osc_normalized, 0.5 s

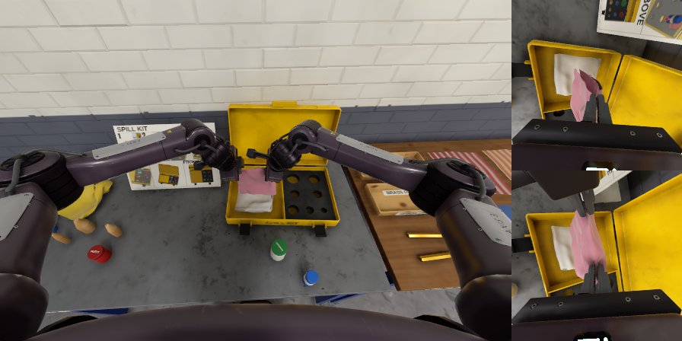R 586 -43 219, 41 19 -89, 91 -11 40, 4. L 588 66 220, 41 -21 -89, 91 7 40, 3. Base. Head 0 52. Camera 135 1 797, 62 0 -79, 0 -100 0

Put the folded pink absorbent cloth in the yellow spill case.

[0.553, 0.024, -0.171, 0.002, -0.163, -0.032, 0.88, 0.558, 0.022, -0.168, -0.001, -0.154, 0.038, 1.00, 0.000, 0.000, 0.000, 0.000, 0.000]
